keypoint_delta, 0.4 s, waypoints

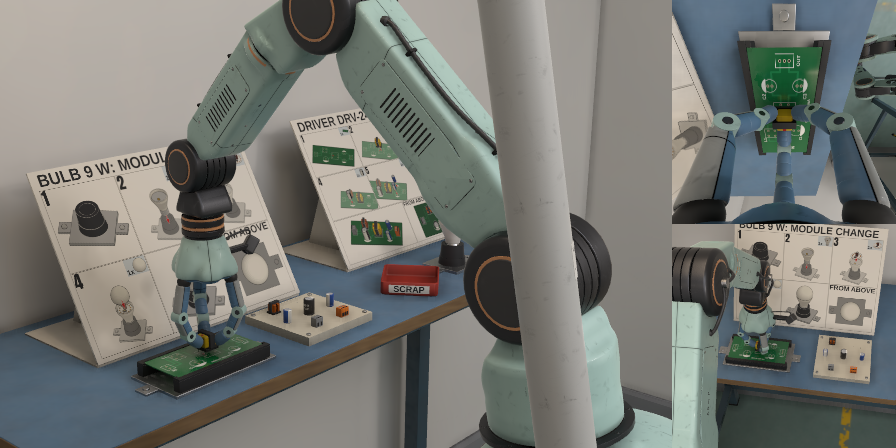R -183 556 1376, 0 100 0, 31 0 -95, 20, tips 0 -17 146, 16 9 146, -16 9 146. Camera 607, 0 27 96, 100 0 0

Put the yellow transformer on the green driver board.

R500505500504499486495500514t500508496i490494495m510494495
